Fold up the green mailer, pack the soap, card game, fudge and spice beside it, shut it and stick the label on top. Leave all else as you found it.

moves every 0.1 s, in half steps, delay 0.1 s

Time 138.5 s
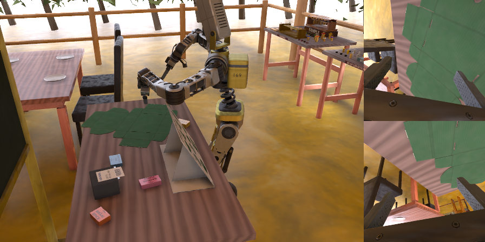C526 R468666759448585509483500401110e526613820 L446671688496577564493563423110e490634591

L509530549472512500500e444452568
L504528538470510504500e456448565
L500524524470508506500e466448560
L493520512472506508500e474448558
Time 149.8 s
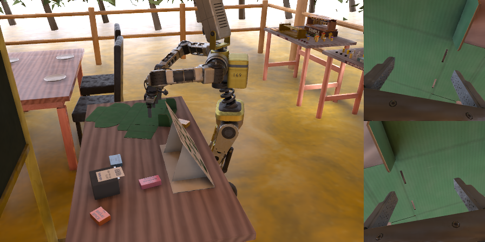C526 R454705742489599487487486402100e504630804 L448705697493598516485515402100e470625623

R414512558509500507500 L402512472495498508500
R416518560509502507500 L402518468495498508500
R420524561507502508500e484512477 L404524466495500508500
R422528563507500508500 L407528464495500510500
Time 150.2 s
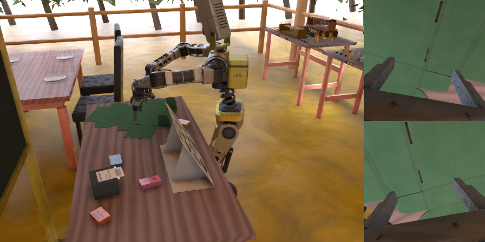C526 R436709755484598492487490401100e501633800 L426709690487598512485510402100e469627626

R428534563509500507500 L412534466497500510500
R441546548508502505500 L428546471497498508500
R458552533506502504500 L451550483496498506500
R477548514 L476546496
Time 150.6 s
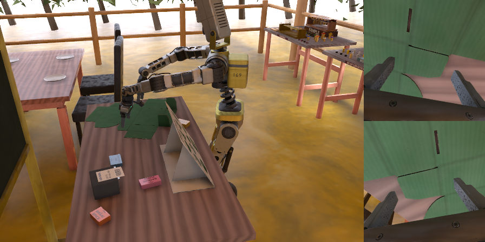C526 R421717766480598497486495401100e497638792 L409717683481598509485506401100e468634632

R492536503502500502500 L492534501498500502500
R500518498 L498518502
R500506498 L500506502
hold
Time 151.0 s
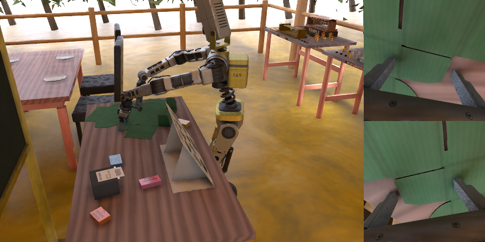C526 R419723767479598499486496401100e496643787 L407723683480598508485505401100e468640636

hold
R499502486 L503500518
R496502474 L506500534e496494526
R496502474 L506500530
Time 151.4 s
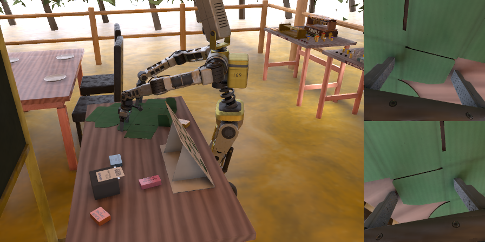C526 R419723766479598499486497401100e495643787 L408723686480598508485505401101e468640637

R497500478 L503498522
R497494478502498500500 L504490524498500500500
R496484476506500500500 L504480524494498500500
R494468470506500500500e487472485 L506468530494498500500
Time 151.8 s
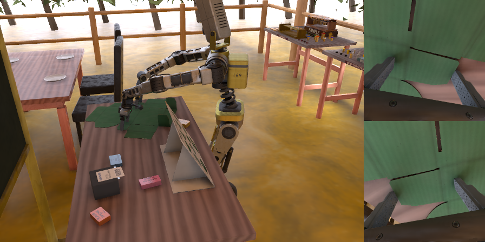C526 R419722766480598504486501401101e494643785 L407722686479598502486499401102e468639641

R494458462508500499500 L508458536494500502500
R493456454512502499500 L509456544490498503500
R495466456510502499500 L507464542490498501500
R501484484494498500500 L505484514504502498500
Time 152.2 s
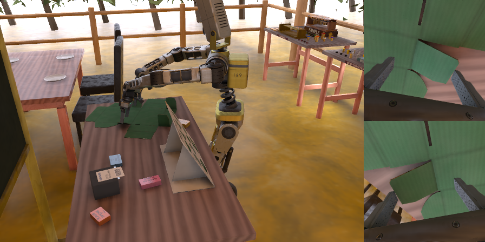C526 R418713762481597516483513402101e491637781 L408713690477597491489488401101e467633646

R507504520478496501500 L501504478522504495500
R509528540474496504500 L497530460528504494500
R508548536476496504500 L496550464524504496500
R503552520 L497552482
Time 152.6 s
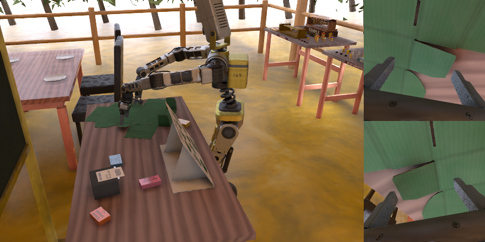C526 R419716766479598503486500401100e494637787 L408716686480598504486501401100e467634639

R500542506 L498540494
R500522498 L500520502
hold
L500500500
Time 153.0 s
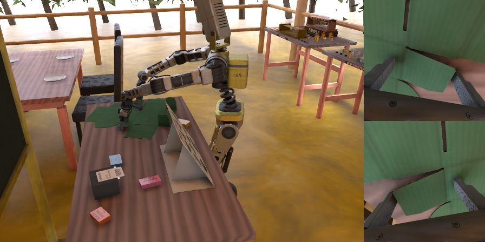C526 R419723767479598499487496401100e495643787 L408723685480598507485504401100e468640637

hold
R500500498 L500500502
R495496488498498500500 L499496512502500500500
R490486477494498500500 L500486524506502500500e497488510
R492466474484496503500 L504466526516504499500e495480488
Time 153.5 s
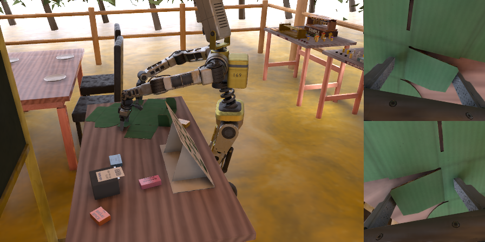C526 R419722766479598498487495401100e495643787 L408722686480598508485505401100e468640638

R496446474472494506500 L506444526526506496500
R500438466466492506500e516482537 L510438533534508494500
R498442466464492504470 L508442534536508494469
R496454472466492504500 L506454526534506496500
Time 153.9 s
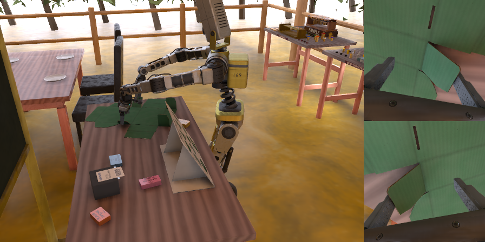C526 R418711759476594477492475403100e497640792 L409711692484594528481525405101e468636632

R497470480472494504460 L503470522530506496460
R497492480484496503472 L501492522518504497472
R494510476 L502510524
R492516464506502500500 L504514536494500500500
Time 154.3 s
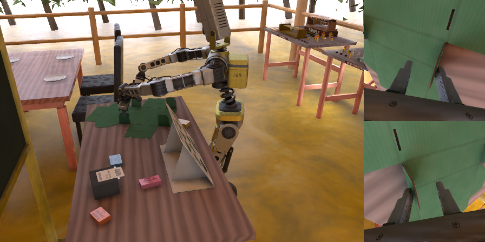C526 R417706754475589461497459409042e499642794 L409706697487588545479542412042e470638627

R491516452514504497500 L505516548484496503500
R493520448520504497500 L507520552480496503500
R493526454522504497500 L507526546478496503500
R494532462518504497500 L504532538482496503500
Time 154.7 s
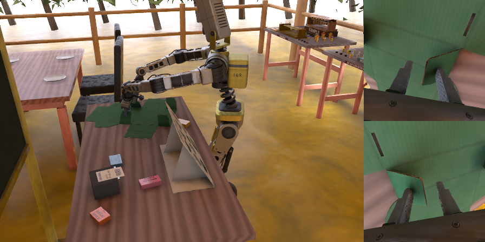C526 R416710745476593472494470405042e495642787 L411710707485593534480531407042e468638638

R494536468514504499500 L504536532486496503500
R497538478508502499500e488508463 L503538522
R497532486 L501532514
R498522494 L501524508
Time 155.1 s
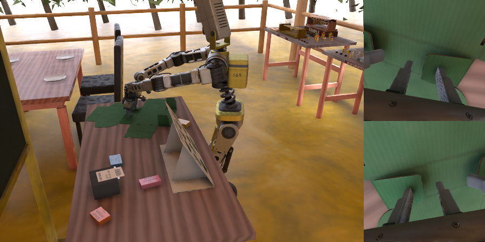C526 R415718739477595480492478403042e491643777 L411718713483595526482523404042e468641650

R500512498500500500500 L500512504500500500500
R502488500502500498500 L502484498498500500500e494482496
R508462503 L505458492496500498500e491462481
R527434508504502496500 L521434485494498496500e490446463
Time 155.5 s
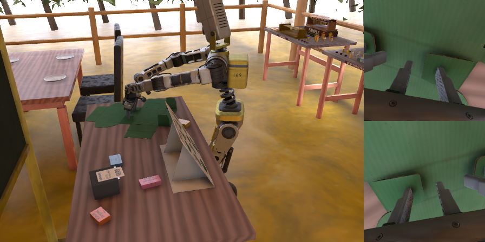C526 R415718738478596481491479403042e491644775 L412717713483595525482522404042e469641652

R551428511506502494540 L545430477494498496540e490438445
R577454507506500494540 L570454471494500496540e494444438
R593488508506500494540 L586488462492500495537
R590508530506502494527 L579508445492498495500
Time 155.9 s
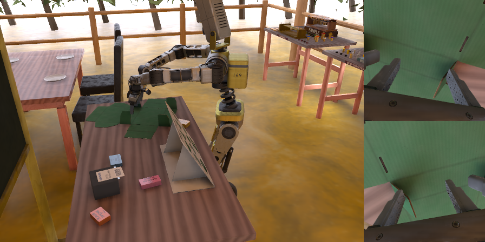C526 R428706740481597486490483402082e494634787 L423706708485597520483517403082e467629641

R578516555506502494500 L559516424492498497500
R557520578506500494500 L532520408494500496500
R538520592506500494500e543498551 L508522401494500494500e515498429
R529520598506500494500e543496545 L497522398494500494500e518498435
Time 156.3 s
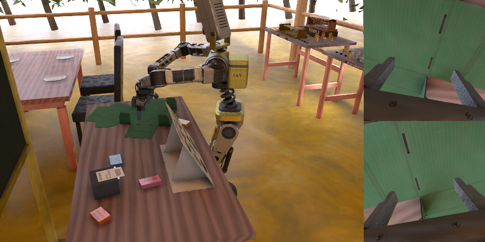C526 R443709754484598490488488401099e502632801 L434709691488598514484512402100e469626626

R527520600506500494500e543498541 L495522396492500497500e520500437
R527522600506502494500e543502537 L497522396492498497500e522502440
R524522597506502494500e536504530 L498524402494498496500
R521534577e527508520 L497532420494500496500
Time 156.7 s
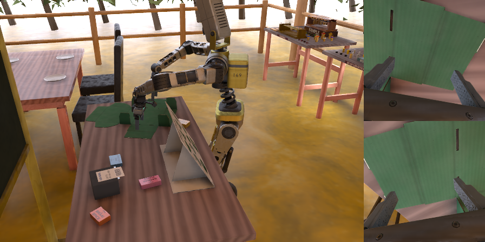C526 R449714778489599495487493401099e514632812 L433714666490599509486508401100e475626609

R516544555504500498500 L498544442494500496500
R508544528504500498500 L498542472
R502534506 L500534494
R500518498 L500518502
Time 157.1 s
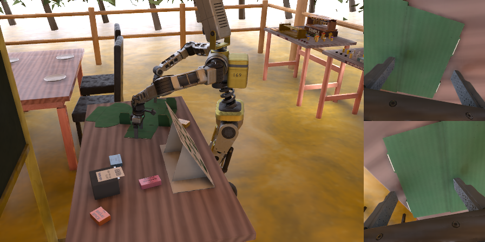C526 R451722785491600496487495401099e515634813 L433722659492599507486505401100e477629607

hold
L498502500
hold
R500504498 L498502504
R499504484500502500500 L501502518
